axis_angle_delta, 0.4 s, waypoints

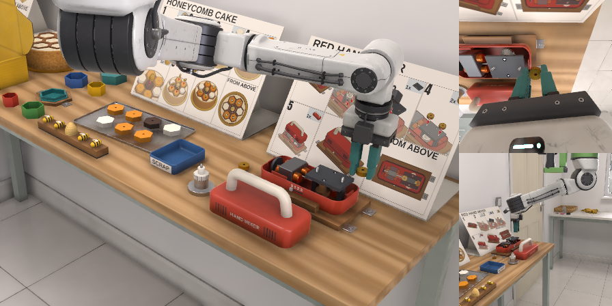R 824 -143 114, 0 0 -100, 20 -98 0, 24. Base. Camera -162 -635 722, 67 57 -48, 66 -75 3

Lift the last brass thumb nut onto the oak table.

position: 0.5 -3.0 -0.2; rotation: 0.00 0.00 -1.00 52.2; gripper: 0.0
base: 0.0 0.0 0.0
